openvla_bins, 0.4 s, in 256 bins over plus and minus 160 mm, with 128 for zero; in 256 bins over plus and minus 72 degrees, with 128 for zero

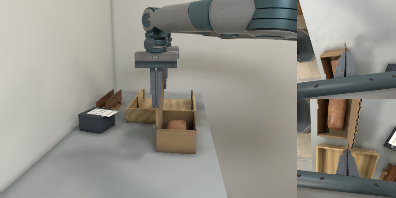R 63 -57 1110, 1 97 25, -99 -3 15, 2. L 25 15 835, 1 97 25, -99 -2 11, 2. Base. Camera 415, -1 -97 -26

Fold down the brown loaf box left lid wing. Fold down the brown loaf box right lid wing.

137 129 125 128 158 136 0 138 128 129 128 99 120 0 128 128 128
